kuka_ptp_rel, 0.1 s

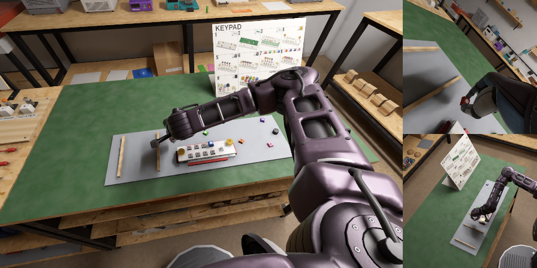R joints 84 40 -108 114 34 -68 91, 509 -89 57, 5 1 -100, 100 2 5, 4, tips 12 27 104, 13 52 105, 6 37 57, -8 34 51, -18 33 46. Torso joints 723. Base. Head -24 52. Camera 120 -32 557, 57 -25 -78, -40 -92 0

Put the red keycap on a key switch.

PTP_REL {A1 3.20, A2 -0.47, A3 -4.62, A4 2.46, A5 0.95, A6 -2.78, A7 7.67}
GRIP(0.0)
SET_torso({t1 1.0})
